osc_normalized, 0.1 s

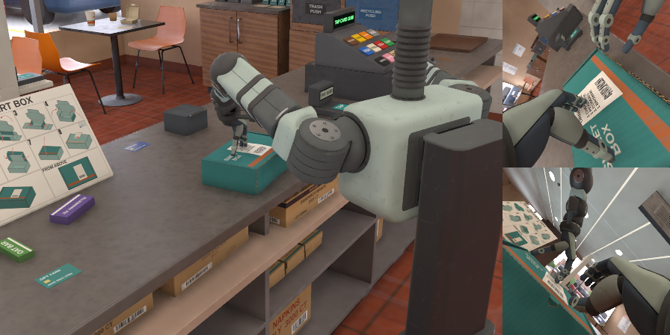R 566 -77 1062, 72 39 -57, 50 27 82, 30, tips 13 17 104, 18 60 105, 3 60 105, -11 60 102. L 636 31 1036, -3 6 -100, -63 77 6, 81, tips 12 10 103, 17 -88 105, 3 -90 106, -11 -90 102. Base. Camera -715 884 1654, 77 -51 -39, -56 -83 -2

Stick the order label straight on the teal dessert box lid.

[-0.019, -0.069, 0.046, -0.029, 0.059, -0.004, 0.14, 0.000, 0.000, 0.000, 0.000, 0.000, 0.000, 0.000, 0.000, 0.000, 0.000, 0.000, 0.000, 0.000, 0.000, 0.000, 0.000, 0.000, 0.000, -1.00, 0.000, 0.000, 0.000, 0.000, 0.000, 0.000, 0.000, 0.000, 0.000, 0.000, 0.000, 0.000, 0.000, 0.000, 0.000]
